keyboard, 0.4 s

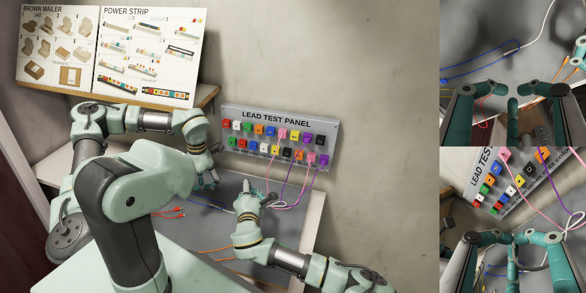R 59 654 720, 10 11 99, 17 98 -13, 2, tips 0 -9 132, 8 6 132, -8 5 132. L -94 657 735, 1 100 -3, 94 -2 -35, 18, tips 0 17 132, 15 -8 133, -15 -8 132. Base. Camera 799, -3 56 83, 100 6 0

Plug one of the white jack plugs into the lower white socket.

R> d12 r18 w48 i4 e11 j6 thumb 0 2 -3 index -2 -2 -3 middle 2 -1 -3 L> a14 s1 i1 j1 x1
